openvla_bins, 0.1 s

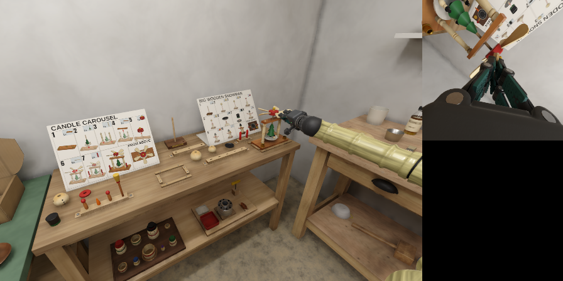R 390 -138 998, -15 -34 93, -54 -76 -37, 3. Base. Head -31 28. Camera 1414, -2 -87 -49

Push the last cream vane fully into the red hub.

127 128 128 129 130 129 0 128 128 128 128 128
